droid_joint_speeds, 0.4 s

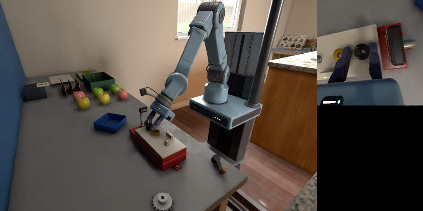R joints -24 36 -6 109 57 -15 148, 657 163 876, 71 1 -70, 0 -100 -1, 35. Torso joints 435. Camera 934 658 1214, -50 -76 -42, -83 55 -1

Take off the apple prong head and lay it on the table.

[0.00, 0.00, 0.01, 0.01, 0.00, -0.04, 0.02, 0.77, 0.000]
